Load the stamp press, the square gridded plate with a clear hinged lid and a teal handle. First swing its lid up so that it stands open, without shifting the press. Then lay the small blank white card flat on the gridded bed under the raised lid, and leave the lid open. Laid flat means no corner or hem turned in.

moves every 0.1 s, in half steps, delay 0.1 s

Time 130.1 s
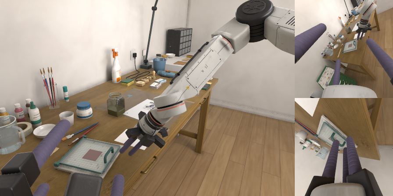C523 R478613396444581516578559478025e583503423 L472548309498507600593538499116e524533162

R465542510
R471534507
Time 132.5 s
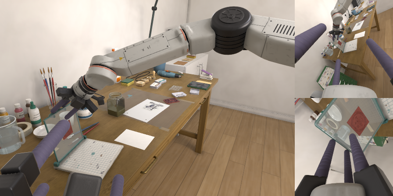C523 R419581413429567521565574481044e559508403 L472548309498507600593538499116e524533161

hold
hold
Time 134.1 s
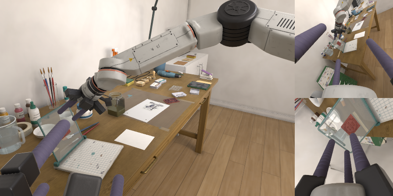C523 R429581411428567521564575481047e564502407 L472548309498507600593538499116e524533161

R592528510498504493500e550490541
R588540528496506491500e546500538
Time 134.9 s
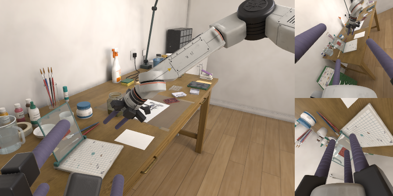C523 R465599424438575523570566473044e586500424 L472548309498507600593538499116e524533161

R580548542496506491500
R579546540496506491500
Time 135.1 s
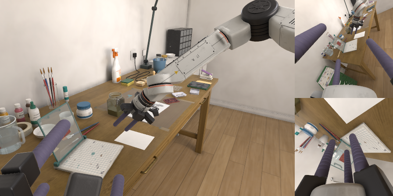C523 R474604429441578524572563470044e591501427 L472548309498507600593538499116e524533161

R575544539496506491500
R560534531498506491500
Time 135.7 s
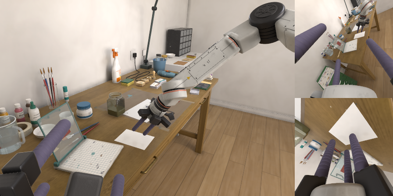C523 R490614437448582524574558466044e602503432 L473548309498507600593538499116e524533162

hold
R502498500
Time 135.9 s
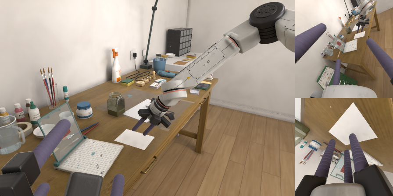C523 R490614437448582525574557466044e602503432 L472548309498507600593538499116e524533162

R500502500
R494514501498502500500
R485526501
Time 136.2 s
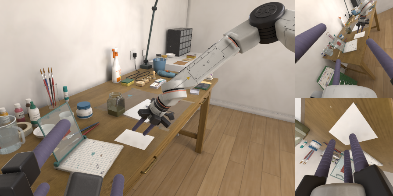C523 R489615437448582525574557465044e600504431 L473548309498507600593538499116e524533162

R481532502e474530496
R485532502
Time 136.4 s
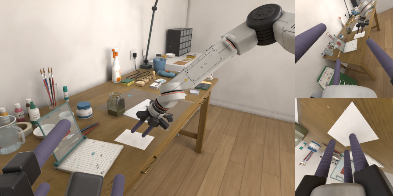C523 R488618437449582524574557464044e598505431 L473548309498507600593538499116e524533162

R494526501
R505516495
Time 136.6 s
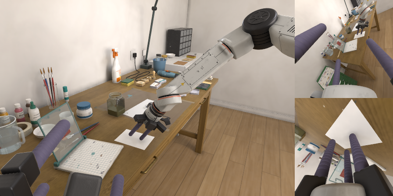C523 R486622438449583524574556464044e596509431 L472548309498507600593538499116e524533162

R526506486
R545504476
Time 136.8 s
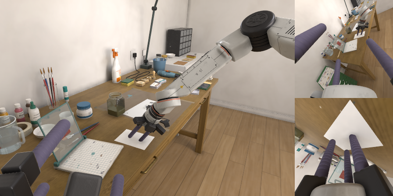C523 R486623437449582524574557465044e596510431 L472548309498507600593538499116e524533161

R559504469
R564504466
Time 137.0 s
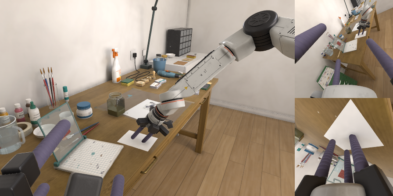C523 R490623435448582525574557465044e599510432 L473548309498507600593538499116e524534161

R555504468
R543500476500500502497
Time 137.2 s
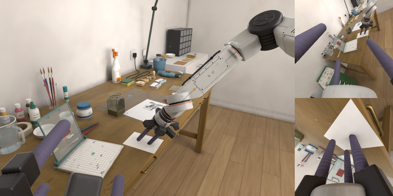C523 R497623431448582525574557465044e604509434 L473548309498507600593538499116e524533161

R535490482504500509500
R532482487508500516491e556528516
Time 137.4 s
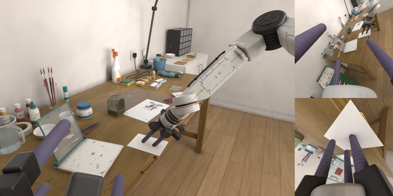C523 R501623428447581525573558465044e608510435 L473548309498507600593538499116e524533162

R532484485509500521500e564544516 Le498498500
R539492483511500523495e563546511
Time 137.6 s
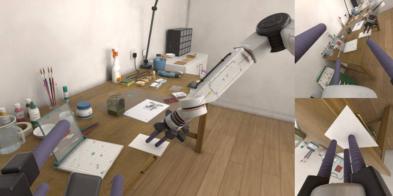C523 R504622427443577527570563467035e614512436 L472548309498507600593537499116e523533162

R540496481511500523500e564554509
R537494482510500525500e559552502
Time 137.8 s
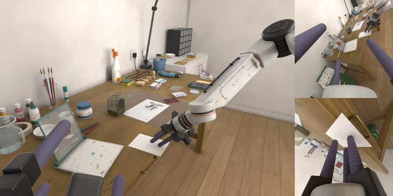C523 R509621425437571530565570469030e622517438 L473548309498507600593538499116e524534162

R539500483512500526496e553546501
R537504482512500526500e542552496
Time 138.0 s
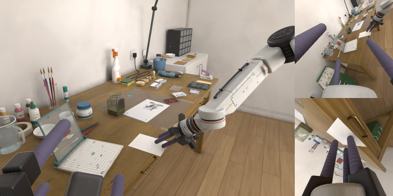C523 R513620423431564533558577472030e629523438 L473548309498507600593538499116e524534162

R535510484512500526500
R525520490512500526500
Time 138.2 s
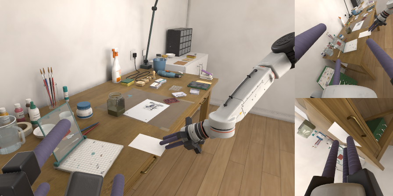C523 R517621421425556536550583476026e634528438 L473548309498507600593538499116e524533162

R511530497514500528500
R496532499512500526500
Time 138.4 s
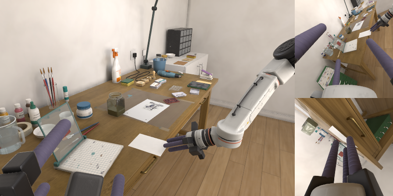C523 R520624420419544539540590481026e634535437 L473548309498507600593538499116e524533162

R480524505509500521500
R472510512505500512500
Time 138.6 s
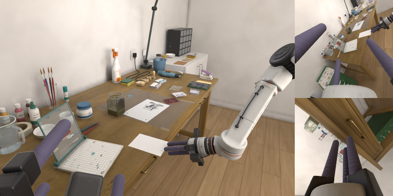C523 R519627420416537540533593484026e632538437 L473548309498507600593538499116e523533162

R474502514503500505500
R483498510
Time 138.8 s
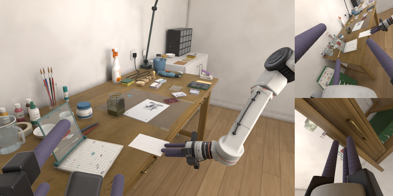C523 R516629421414532541529595486026e629540436 L472548310498507600593538499116e523533162

R495498505
hold
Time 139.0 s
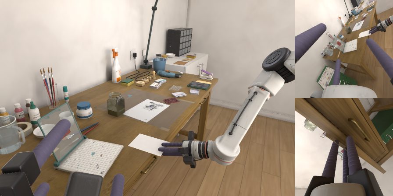C523 R513629423414531541528595486026e627541436 L472548309498507600593538499116e524533162

hold
hold
R500498498
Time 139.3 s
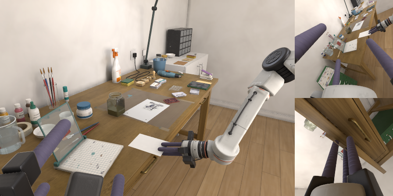C523 R513628423414531541528595486026e627541436 L473548309498507600593538499116e524533162

R500500498
hold
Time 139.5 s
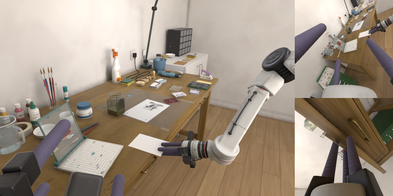C523 R513628423414531541528595486026e627541436 L473548309498507600593538499116e524533162

hold
hold
R502486500500502500492
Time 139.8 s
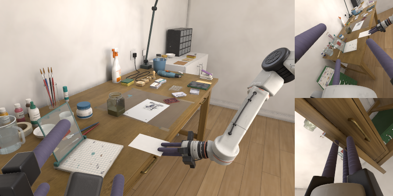C523 R513629423414531541528595486026e627541436 L472548309498507600593538499116e524533162

R500476500500502500481
R500480498500502500500
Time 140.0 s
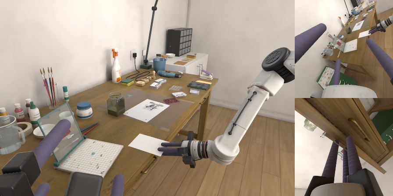C523 R513628423414531541528595486024e627540436 L472548309498507600593538499116e524533162

hold
hold
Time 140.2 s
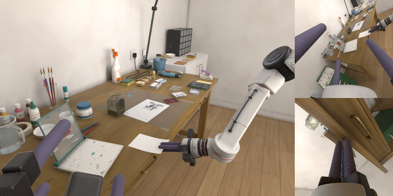C523 R513625423415531542528595486009e627539437 L473548309498507600593538499116e524533162

R502496500
R502484500
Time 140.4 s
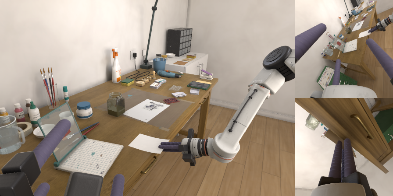C523 R513625423415531542528595486009e627539437 L472548309498507600593538499116e524533162

R502468500
R502446500e528482503
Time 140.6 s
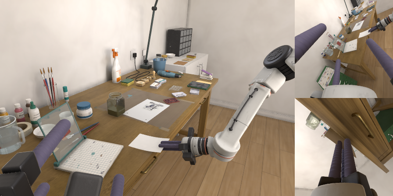C523 R513623423415531542528595486009e628538437 L472548310498507600593538499116e524533162

R502428499
R502420500
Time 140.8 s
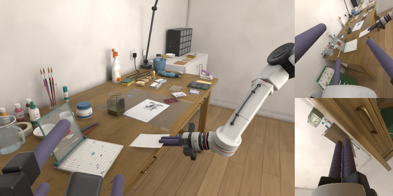C523 R513617423415531542528595486009e631536437 L472548309498507600593538499116e524533162

R500424500
R500442500
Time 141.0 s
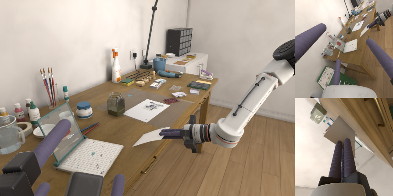C523 R513608423415531542528595486009e636533438 L473548309498507600593538499116e524534162

R500462500
R502482500
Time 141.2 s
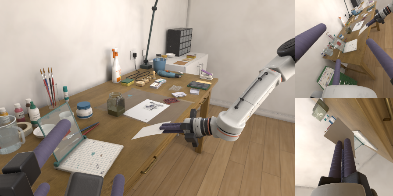C523 R513602423415531542528595486009e639530438 L473548309498507600593538499116e524533162

R502494499
hold
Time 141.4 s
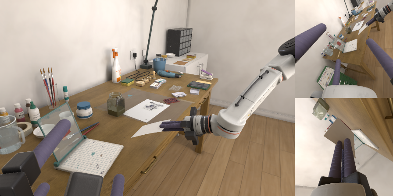C523 R513601423415531542528595486009e640529438 L473548309498507600593538499116e524533162

hold
R502498500
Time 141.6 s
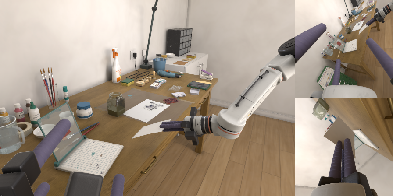C523 R513601422415531542528595486009e640529438 L472548310498507600593538499116e524533162

hold
hold
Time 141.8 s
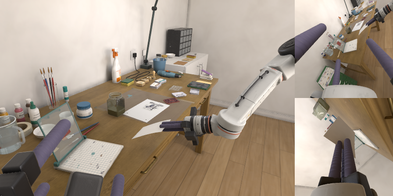C523 R513601423415531542528595486009e640529438 L473548309498507600593538499116e524533162

R487498495500498500500
R468498488
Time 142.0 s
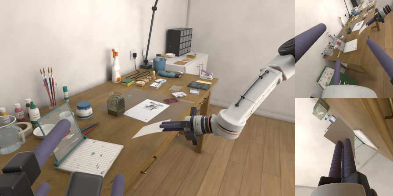C523 R513601423415531542528595486009e640529438 L473548309498507600593538499116e524533162

R442500477500496500500
R421500468500492500500
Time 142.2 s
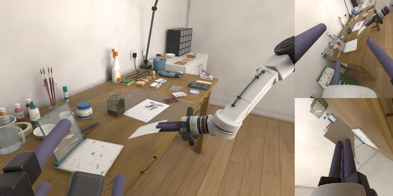C523 R508601421414531541528595486009e636529438 L473548309498507600593538499116e524533162

R408498465500490500500e411508495
R406498465500490498500
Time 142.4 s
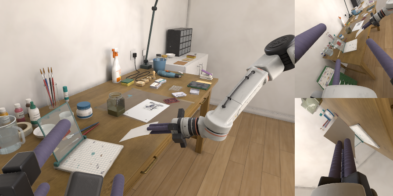C523 R498601417413531538528595487009e626529438 L472548310498507600593538499116e524533162

R408500463500492498500
R406498463500492500500
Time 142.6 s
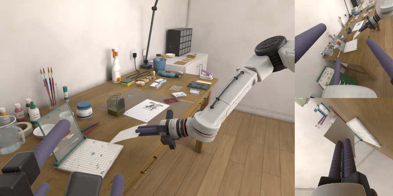C523 R487601413412532535530595489009e617530437 L472548310498507600593538499116e524533162

R406498463498490500500
R408498463498490500500
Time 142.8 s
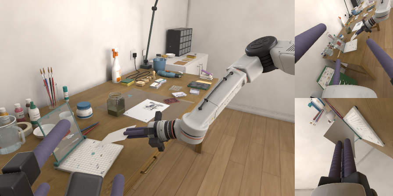C523 R476602409411532532530595490009e606530435 L472548309498507600593538499116e524533162

R419504468499492496500e431508473
R437512472498494493500
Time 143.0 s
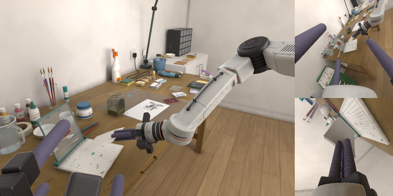C523 R466602405410532529531595490009e597530432 L472548309498507600593538499116e524533162

R465522481496496484500
R492528492492498473500
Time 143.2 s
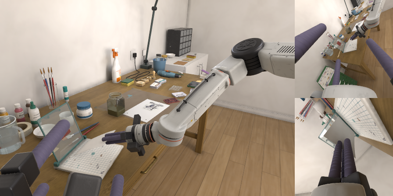C523 R459604402411536527535593490009e591531429 L472548309498507600593538499116e524533162

R507532496490498467500
R516538496490498467500
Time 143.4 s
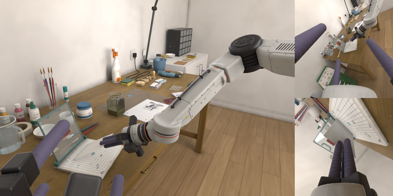C523 R459608401415547525545588487009e587528427 L472548309498507600593538499116e524533161

R516538496491500469500
R513532497493500471500
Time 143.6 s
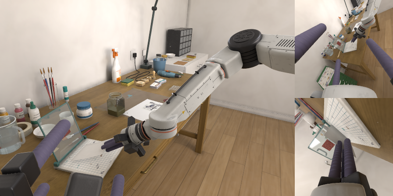C523 R460612401421558523555582484009e585524426 L472548309498507600593538499116e524533161

R511518498495500480500
hold
